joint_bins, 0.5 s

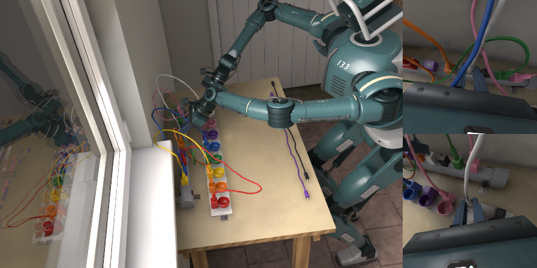R joints 99 50 -121 96 -113 23 34, 598 -207 60, 61 35 -71, 50 -87 0, 14. L joints 90 -2 -107 53 -122 53 69, 693 -38 92, 70 -5 -71, -7 -100 0, 17. Torso joints 296. Base. Camera 601 1213 1182, 1 -74 -67, -99 9 -11

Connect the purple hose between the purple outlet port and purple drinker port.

132 134 128 135 130 132 126 55 133 133 128 142 127 134 134 55 128 128 128 128
